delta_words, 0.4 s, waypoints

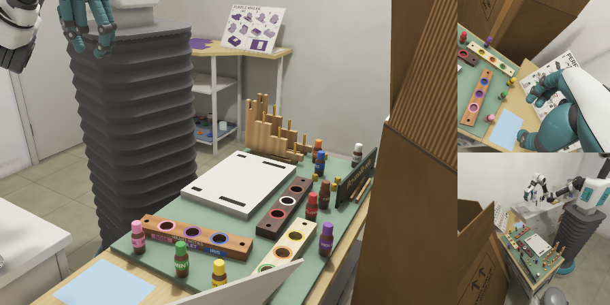R -224 118 643, 0 100 0, 84 1 -54, 40, tips 15 19 124, 24 72 126, 6 75 125, -10 40 66, -21 39 60. Base. Camera 513, 0 43 90, 100 0 0

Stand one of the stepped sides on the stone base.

R left 1 down 1 ccw 1 close 14t500508500i500494500m500491500r500500500l500500500 B500500500
